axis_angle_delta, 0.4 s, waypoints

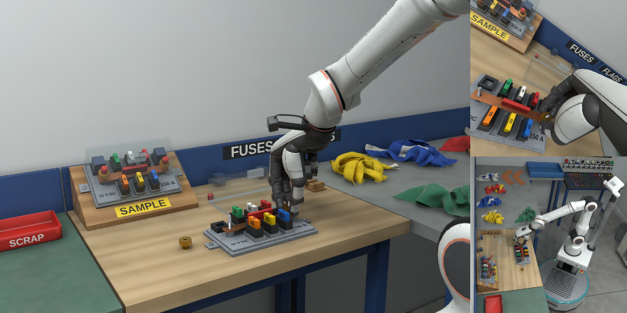R 319 -417 53, 0 1 -100, 44 -90 -1, 13, tips 19 48 176, 35 81 178, 8 83 177, -14 59 80, -31 59 73. Base. Camera 310 536 415, 13 -96 -26, -99 -12 -2

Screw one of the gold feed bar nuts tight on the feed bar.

position: 0.1 0.0 0.1; rotation: -0.02 0.02 -1.00 16.9; gripper: 0.0; thumb: 0.6 2.9 -1.1; index: -0.4 -1.7 -0.7; middle: 0.0 -1.3 -0.6; ring: 0.0 0.1 -0.1; little: 0.0 0.1 -0.1
base: 0.0 0.0 0.0
